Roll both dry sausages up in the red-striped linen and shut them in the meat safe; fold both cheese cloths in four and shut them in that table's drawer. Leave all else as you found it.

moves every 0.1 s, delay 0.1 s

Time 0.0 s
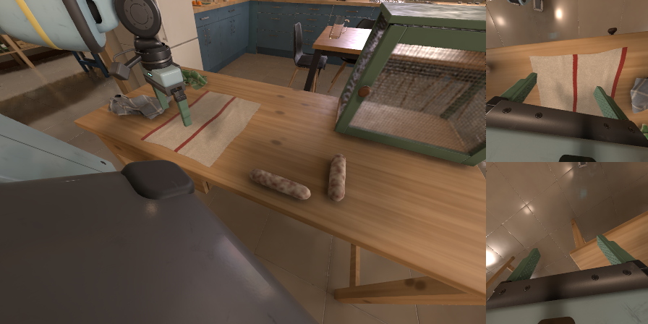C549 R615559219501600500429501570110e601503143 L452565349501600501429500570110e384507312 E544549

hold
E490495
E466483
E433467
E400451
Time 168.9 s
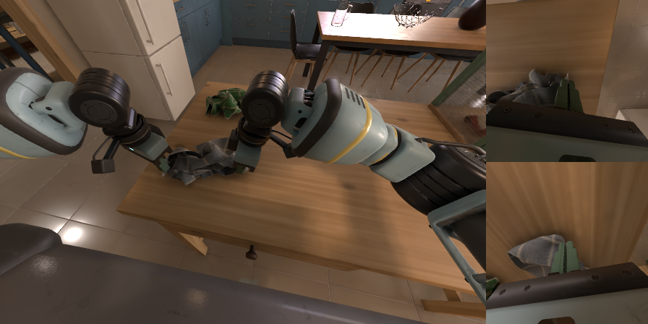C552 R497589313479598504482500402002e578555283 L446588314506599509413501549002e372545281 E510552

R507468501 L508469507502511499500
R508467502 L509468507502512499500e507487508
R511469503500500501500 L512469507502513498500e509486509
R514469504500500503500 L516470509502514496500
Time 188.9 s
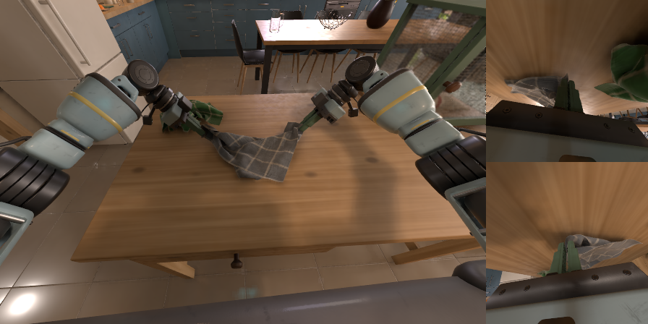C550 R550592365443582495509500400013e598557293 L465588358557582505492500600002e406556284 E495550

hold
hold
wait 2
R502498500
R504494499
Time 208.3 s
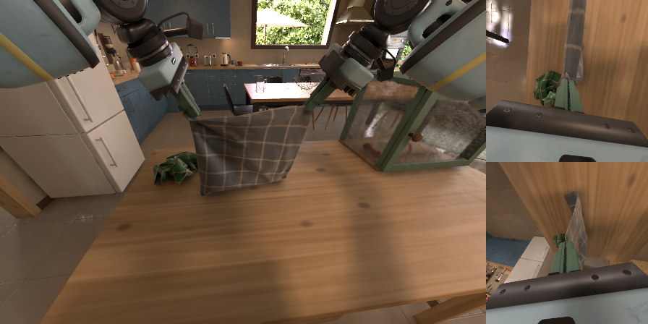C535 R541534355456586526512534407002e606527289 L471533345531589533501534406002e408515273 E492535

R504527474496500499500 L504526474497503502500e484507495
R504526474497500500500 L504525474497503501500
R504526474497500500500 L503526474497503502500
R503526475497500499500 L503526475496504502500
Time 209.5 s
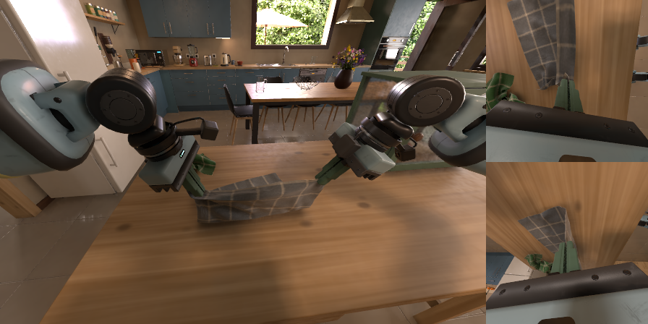C535 R546567322459590515512521403002e628542272 L475566312527595516486521403002e393526269 E492535

R504526475496500499500 L503525474497503502500
R503526475497500499500 L503526475497503502500
R503524476497500499500 L503524477497503502500
R503523477497500499500 L503522477497503501500
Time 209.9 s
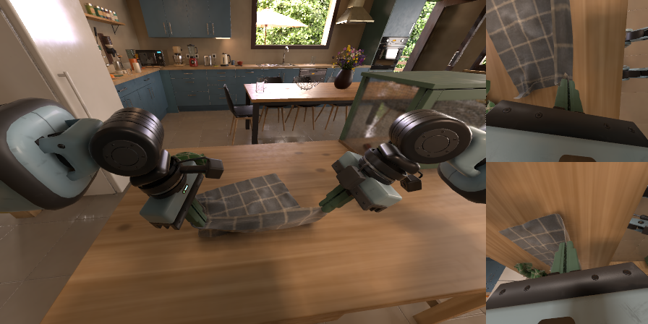C535 R547579311460591510513517402002e633546265 L477578301525596511481516403002e391530269 E492535

R503520480 L503519479497502501500
R503517482498500500500 L502518482497502501500
R502515484497500500500 L502516484
R502515485 L502515484498501500500
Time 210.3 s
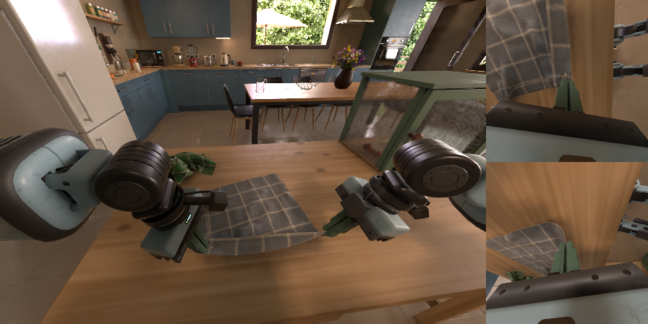C535 R548588302461592508513514402002e636548260 L478587292523597507478512403002e390534269 E492535

R502514485498500499500 L502514485498501500500e498504500
R502514485498500499500e504499493 L502514485498501500500e500504500
R502514485498499500500 L502513486498501500500e501505501
R502513486498500500500 L502513486498501500500
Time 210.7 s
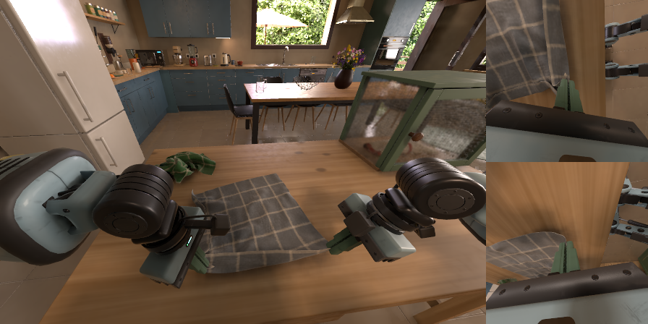C535 R549594295462592504513510401002e638548256 L479592286524597504476510403002e390536269 E492535

R502513487498500500500 L502513486498501500500
R501510490498500500500 L502510489498501499500
R501507492 L501507492
R501505495 L500505495
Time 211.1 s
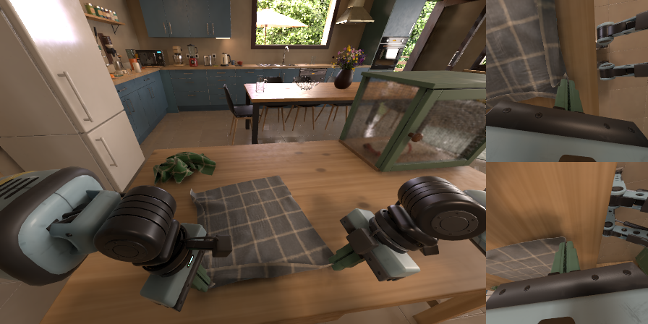C535 R550599290461592502513507401002e639549253 L480598280524597501475507403002e390539270 E492535

hold
R500501499
L500500500
hold
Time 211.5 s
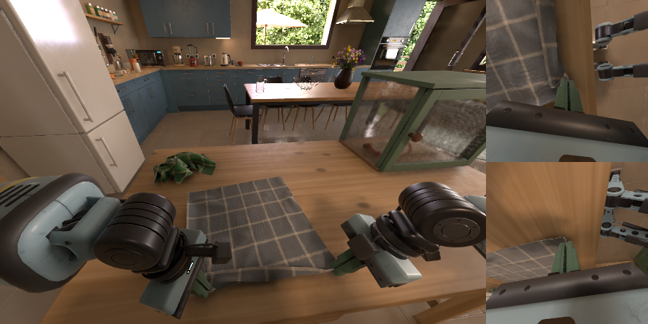C535 R550600288461592501513507401002e640549252 L480599279524597500475507403002e390540270 E492535

hold
hold
L499500500500502500500
L499500500501504500500
L498499499503506499500
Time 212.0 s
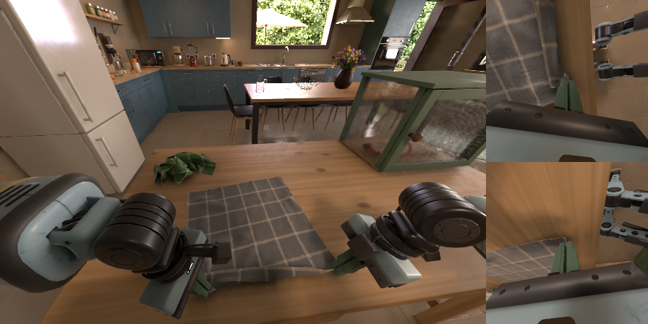C535 R550600288461592501513507401002e640549252 L480599279524597500474507404002e390540270 E492535

L497499498504509498500
L496498498505512497500
L496498498505514497500
L496498498505514496500
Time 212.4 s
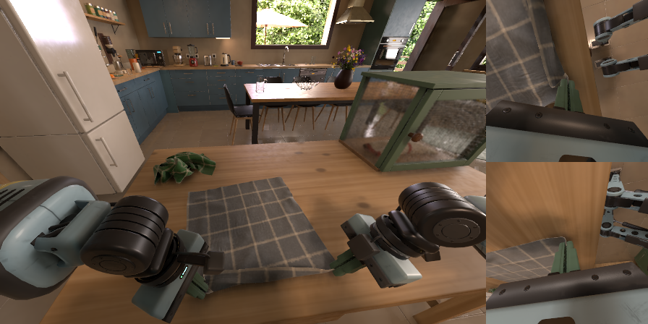C535 R550600288461592501513507401002e640549252 L478599278527596503462513408002e387541268 E492535

L496498498505514496500
L496498498506514497500
L497498498506515497500e491499492
L496499498506515497500
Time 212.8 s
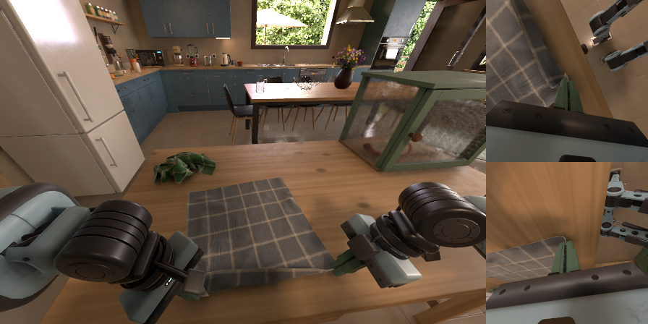C535 R550600288461592501513507401002e640549252 L477598277533594504445523420002e383543264 E492535

L496499497505514497500
L497500497505514497500
L498501497505514497500
L498502497505515498500
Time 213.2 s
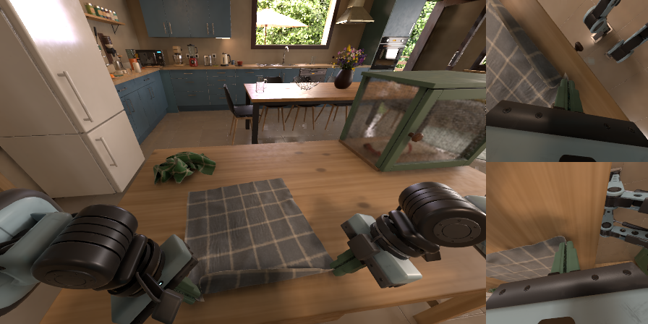C535 R550600288461592501513507401002e640549252 L475597276538592504430532436002e379543260 E492535

L498503497505515498500
L497503497505515498500
L497502497505514498500
L498502497505513498500
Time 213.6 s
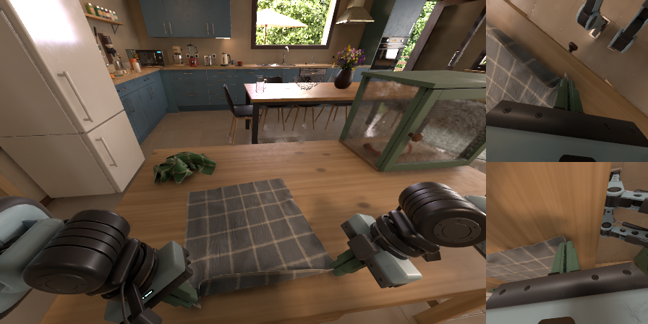C535 R550600288461592501513507401002e640549252 L474598275542591503419539455002e376546257 E492535

L499502497504511498500e495501495
L499502498503508499500
L499501499501505499500
hold
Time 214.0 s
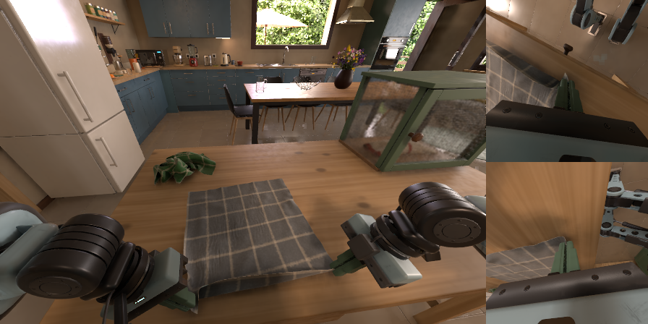C535 R550600288461592501513507401002e640549252 L474599274545589501414543471002e374547256 E492535

hold
hold
hold
L500500499501500501510
L500500499501500500508
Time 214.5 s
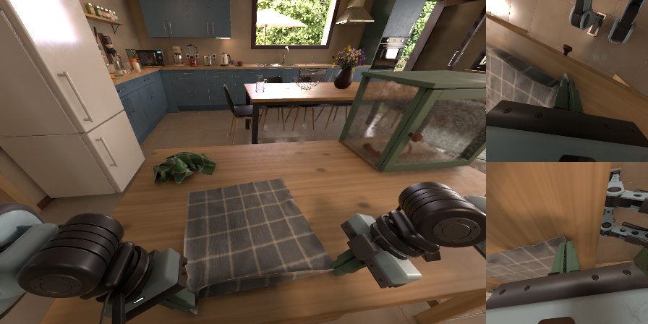C535 R550600288461592501513507401002e640549252 L474599274545589501414544473002e374547255 E492535

L500500500500500500500
hold
hold
hold
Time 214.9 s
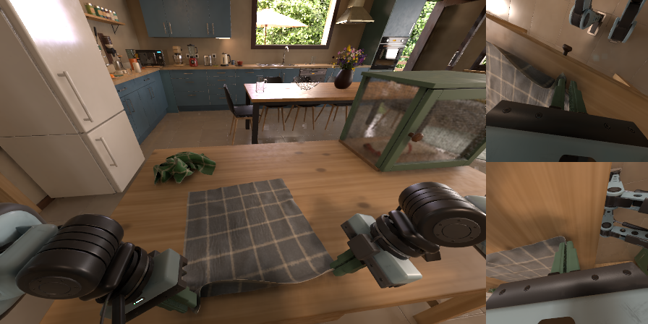C535 R550600288461592501513507401002e640549252 L474599274545589501414544473010e374547255 E492535

hold
hold
hold
hold
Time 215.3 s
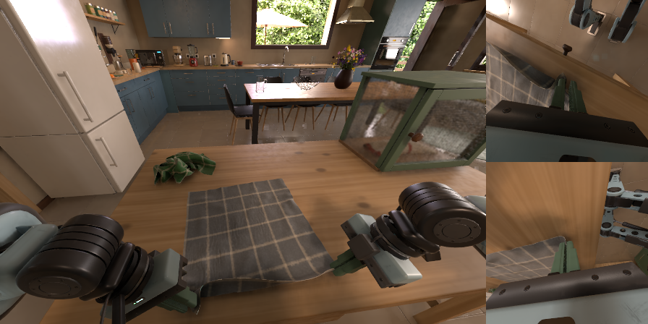C535 R550600288461592501513507401002e640549252 L474599274545589501414544473010e374547255 E492535

hold
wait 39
L500500500500500500509
hold
hold
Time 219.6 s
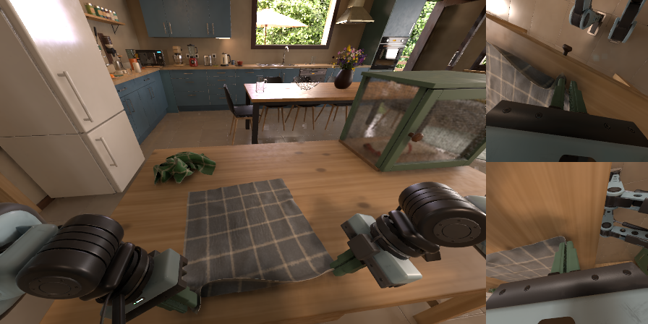C535 R550600288461592501513507401002e640549252 L474599274545589501414544473018e374547255 E492535

hold
L500500500500500500510
hold
L499499500500500500507
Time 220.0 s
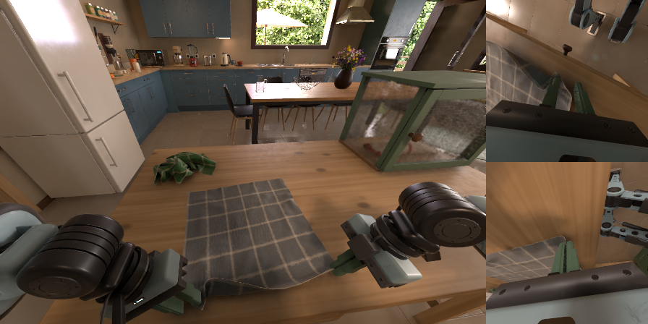C535 R550600288461592501513507401002e640549252 L474599274545589501414544473029e374547255 E492535

L498495499
L497492499500500500503
L496488500
L495485500500502500500
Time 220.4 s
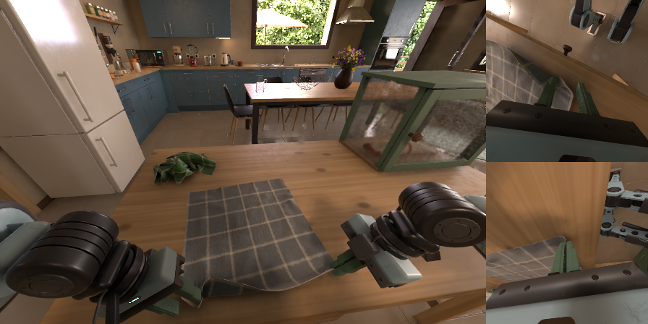C535 R550600288461592501513507401002e640549252 L473597274545589501414544473039e374546254 E492535

L496485499502504501500
L497487499503506502500
L498491500504510503500
L500494501505513504500e507489507
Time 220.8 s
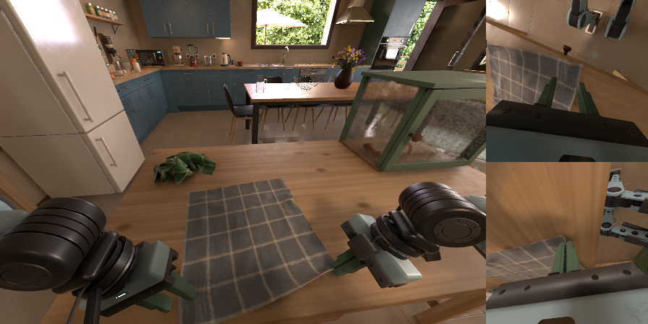C535 R550600288461592501513507401002e640549252 L471591273543590501412543481039e373543253 E492535

L501496501506514505500e508491509
L501497500506515505500e509493509
L501497500507516505500
L501497501507516505500
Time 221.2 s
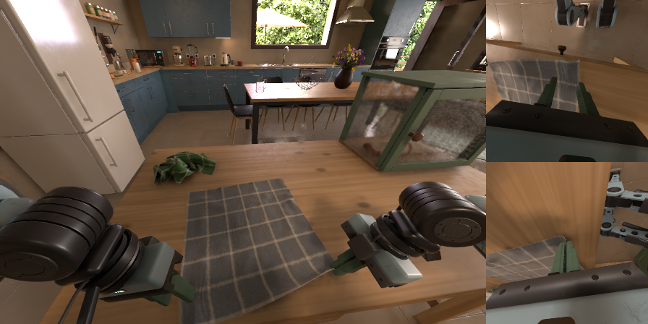C535 R550600288461592501513507401002e640549252 L471589273537593500407537504039e375539256 E492535

L502497501506516505500
L502497501506516505500
L501497501507516505500
L501497501507515505500
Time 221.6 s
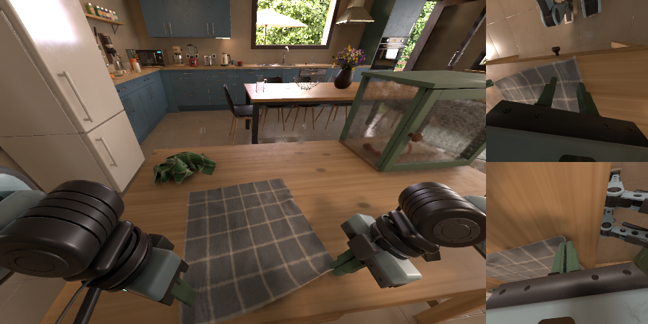C535 R550600288461592501513507401002e640549252 L472588274530595502409528530039e379537260 E492535

L501497501507515505500
L502496501507516505500
L502496501506516505500
L502497501506516505500e509491506
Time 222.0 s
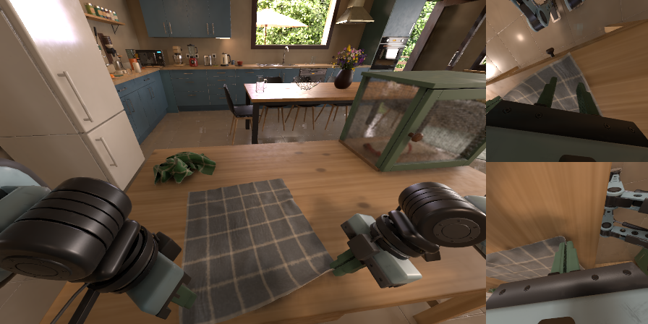C535 R550600288461592501513507401002e640549252 L473586274523597506417517553039e382535263 E492535

L501497501507515505500
L501497501507515505500
L502497501506514504500
L502498501505512504500
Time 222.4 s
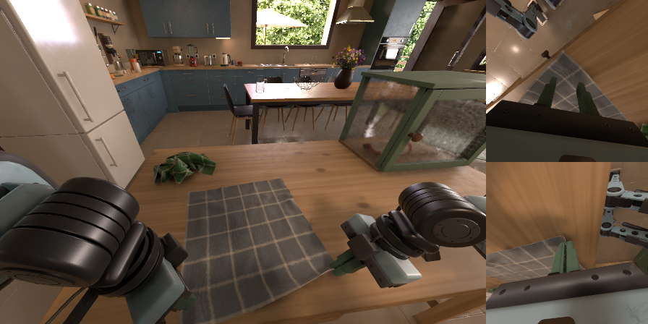C535 R550600288461592501513507401002e640549252 L473585275518598510431505572039e386531265 E492535

L501498501503508503500
L500499501502505501500
L500499500
hold
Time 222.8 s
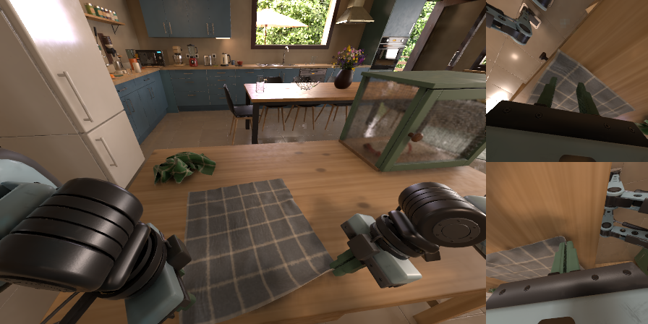C535 R550600288461592501513507401002e640549252 L474585275516598513439500579039e388530266 E492535

L500500500500500501500
hold
L500500500500500500500
hold
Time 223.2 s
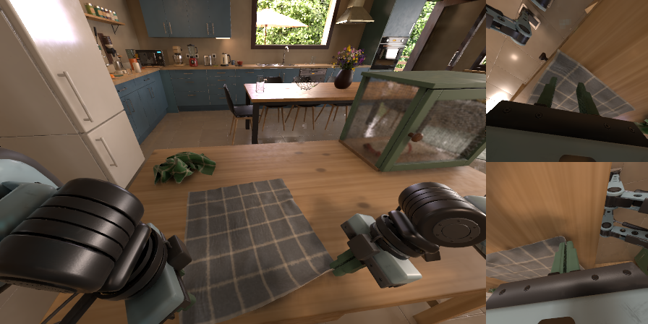C535 R550600288461592501513507401002e640549252 L474585275515598513439499579039e388530267 E492535

hold
L500502499500502500500
L501504498500504500497
L501506496500507500500
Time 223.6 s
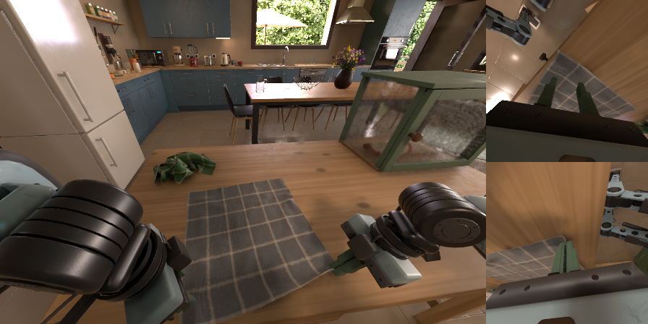C535 R550600288461592501513507401002e640549252 L474585275516598513440499580039e388530267 E492535

L502509494500510500500
L502512492500513499500
L502514491499515499494
L501514491499516500500
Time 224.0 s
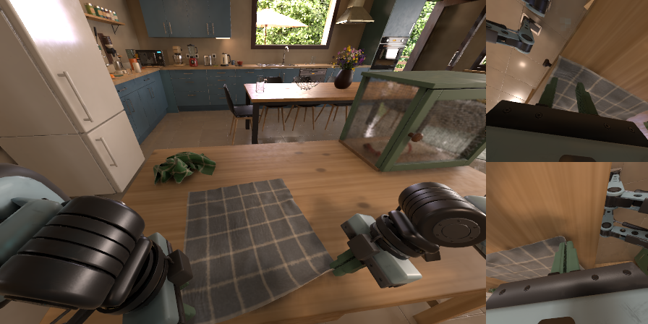C535 R550600288461592501513507401002e640549252 L474589272519598510454499589030e387534267 E492535

L502514491500516500500e500507501
L502514492500513500500
L501512494500510500500
L501511496500507500500
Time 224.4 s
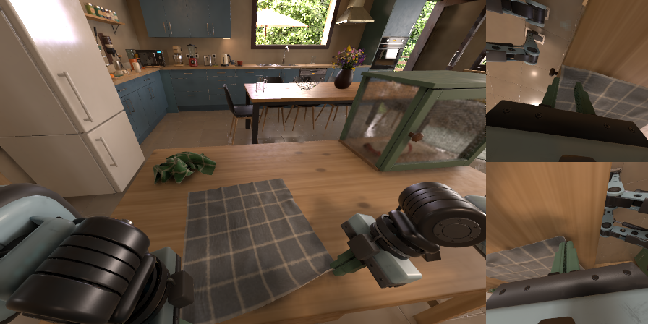C535 R550600288461592501513507401002e640549252 L475595268520598505474500597030e387537267 E492535

L501510497500504500497
L500509498500502500497
L500508499
L500507500
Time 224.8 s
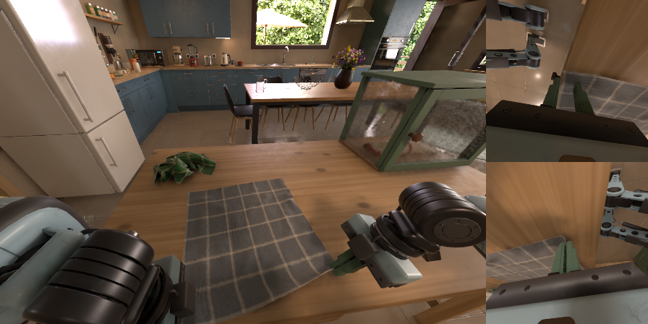C535 R550600288461592501513507401002e640549252 L475599267520598504480500598027e387540268 E492535

L500506500
L500505501
L500503500
hold
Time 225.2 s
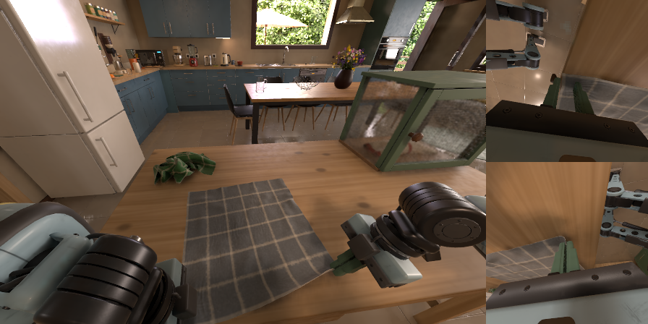C535 R550600288461592501513507401002e640549252 L475602267520598504480500598027e387542268 E492535

L500501500
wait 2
L500501501500500500497
L499501502
L499501502499500500496
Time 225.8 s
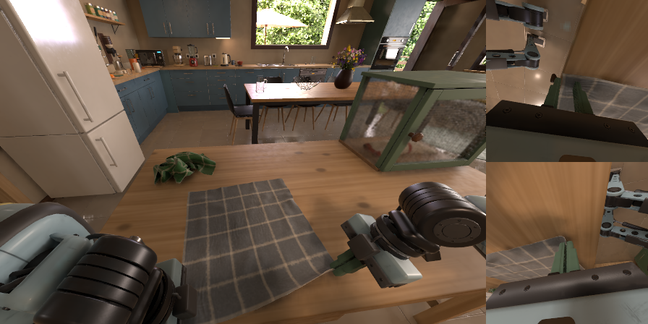C535 R550600288461592501513507401002e640549252 L475602268520598505480499598024e387542268 E492535

L499501502499500500492
L500501502
L500501502500500500496
L499501503
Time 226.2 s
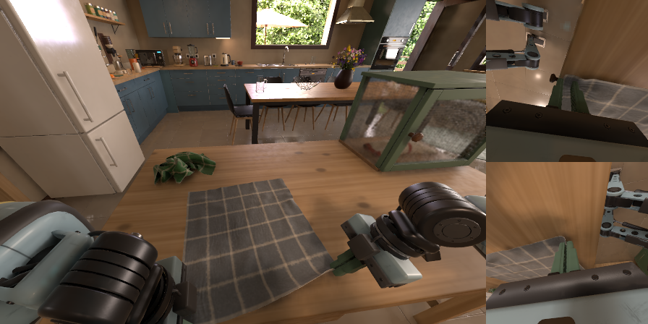C535 R550600288461592501513507401002e640549252 L475602268520598504480500598016e387543268 E492535

L499501503500500500497
hold
L500502502500500500497
L499502503
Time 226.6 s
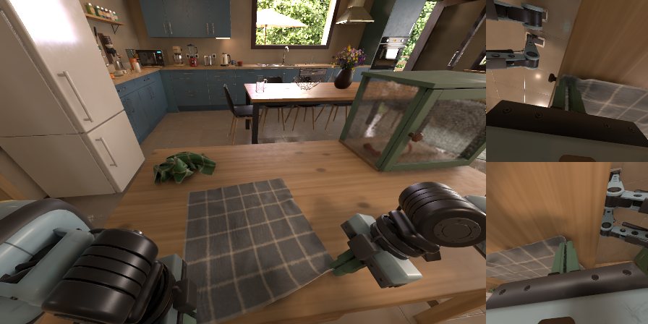C535 R550600288461592501513507401002e640549252 L475602269520598504480500598007e387543268 E492535

hold
L499502503
hold
hold
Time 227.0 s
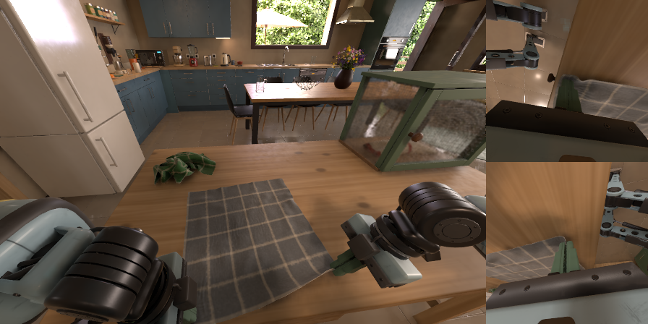C535 R550600288461592501513507401002e640549252 L475602270520598504480500598000e387543268 E492535

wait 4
L500500501
L500498501
L500495501
L500493500500499500513
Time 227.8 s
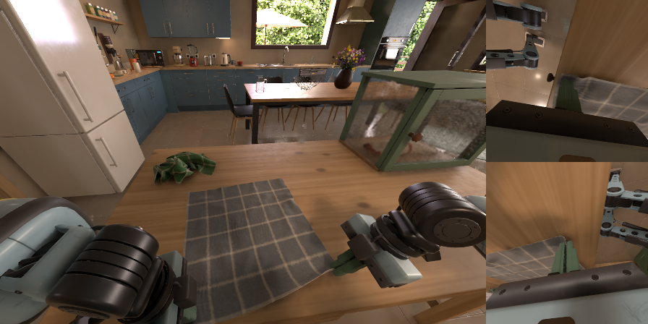C535 R550600288461592501513507401002e640549252 L475601270520598504480500598000e387542267 E492535

L500494499
L500497499500500500525
L501499499
L501500499500500500512
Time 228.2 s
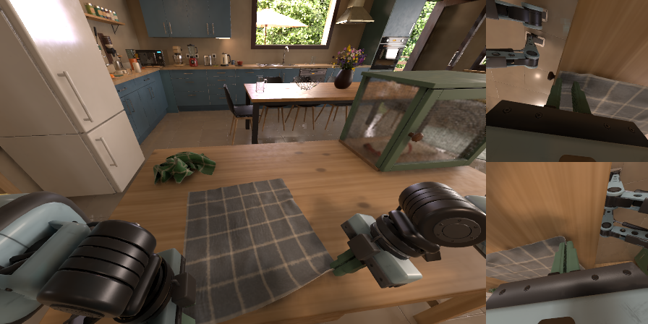C535 R550600288461592501513507401002e640549252 L475599270520598504479500598025e387541267 E492535

L500500499
L500500498500500500504
hold
hold
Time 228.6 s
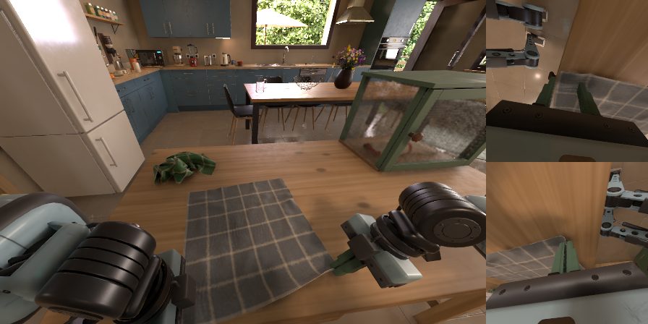C535 R550600288461592501513507401002e640549252 L475599269520598504479500598042e387541267 E492535

hold
L500502500
L500503500
L501505500
L501507499
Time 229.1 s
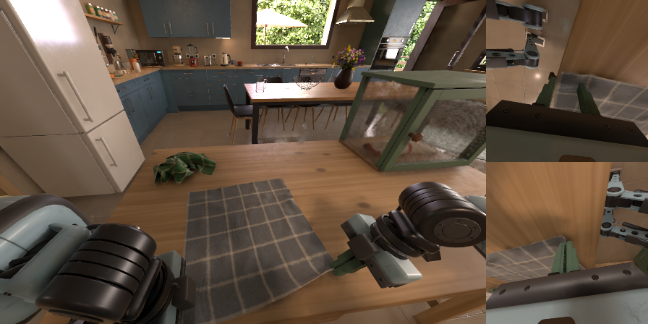C535 R550600288461592501513507401002e640549252 L475600269520598504479500598042e387542268 E492535

L501506499
L501504500
hold
L500503500
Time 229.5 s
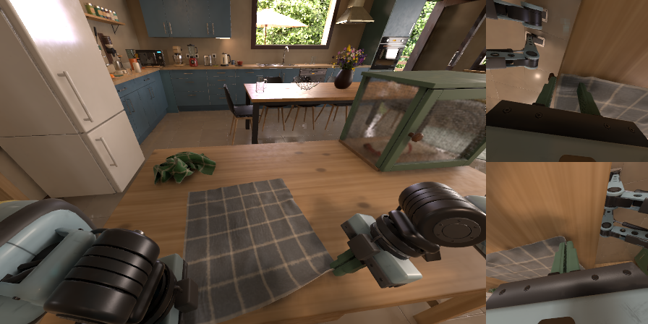C535 R550600288461592501513507401002e640549252 L475602269520598505479500598041e387543268 E492535

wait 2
L500503501500501499496
L500503501500501499491
L499503501499500500500e498498499
L499503501499500500496
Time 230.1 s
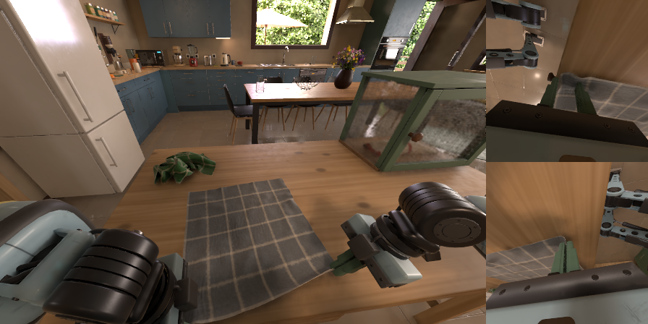C535 R550600288461592501513507401002e640549252 L475602270521598505480499598033e387543268 E492535

L499503502499500500500
L499503502499500500495
L499503503
L499503502499500500495
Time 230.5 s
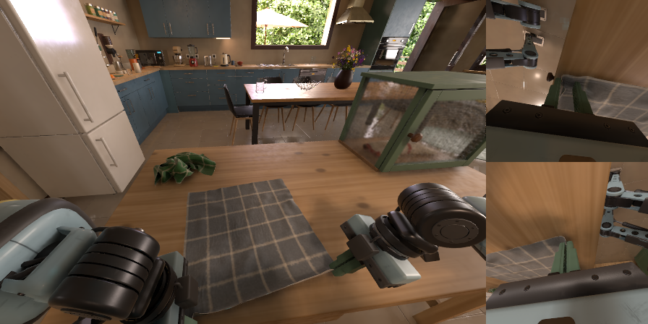C535 R550601288461592501513507401002e640549253 L475602271521598505480499598024e387543268 E492535

L499503502
L499503502499499500495
L499503503
L499503503500500500496
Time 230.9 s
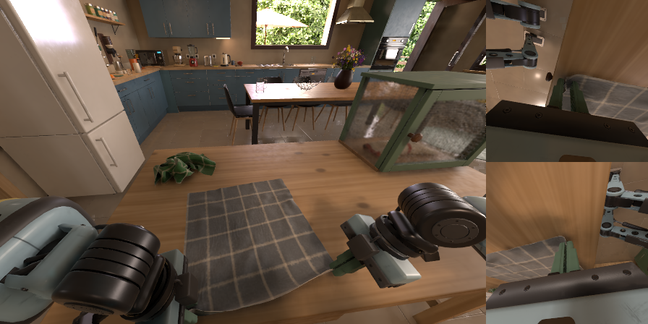C535 R550601288461592501513507401002e640549253 L475602272521598504480500598014e387543268 E492535

L499503503
L499503502500500500497
L499503503
L499503502499500500495
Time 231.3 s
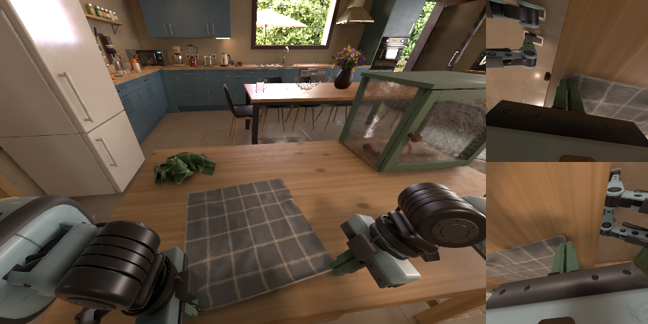C535 R550601288461592501513507401002e640549253 L475602273521598505480499598005e386543267 E492535

L499503502
L499503502
hold
hold
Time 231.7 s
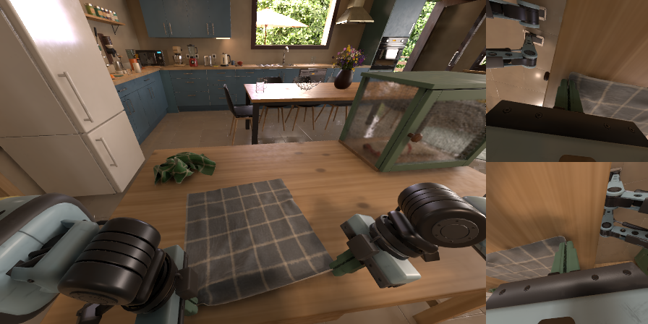C535 R550601288461592501513507401002e640549253 L475602273521598504480500598002e386543267 E492535

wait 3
R500498501500500499500 L499501501
R500495501500499498500 L499499502501500501500
R500490501500498497500 L499494502
R501487501500498495500 L500489501502499501500
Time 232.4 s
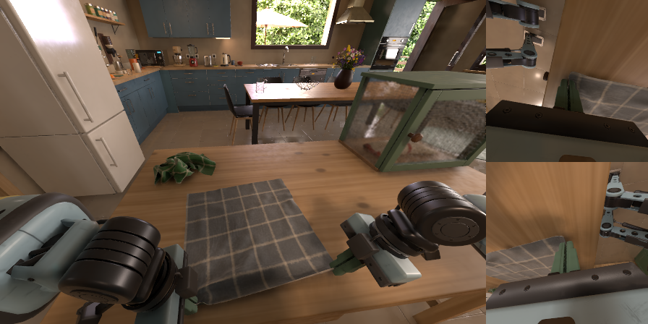C535 R550600289463593501514507401002e640549253 L474602274521598505480500598002e386543267 E492535

R501483502500498494500 L499485501502499501500
R501480502500497494500 L499482501502500501500
R501478502500497495500 L499480501502500501500
R501476502500498496500 L499478501
